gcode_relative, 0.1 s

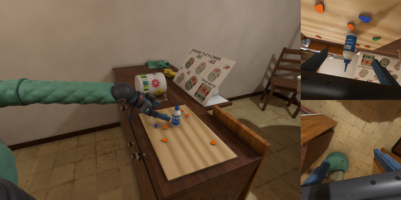R 651 -472 1131, 0 0 -100, 0 -100 0, 110. L 631 267 909, 61 -55 -57, 68 74 0, 110. Base. Head 30 30. Camera 136 45 1287, 74 43 -51, 50 -87 0

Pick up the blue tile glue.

T2 G91 G1 X6.0 Y-7.4 Z-5.0 A0.0 B0.0 C0.5 S70.0
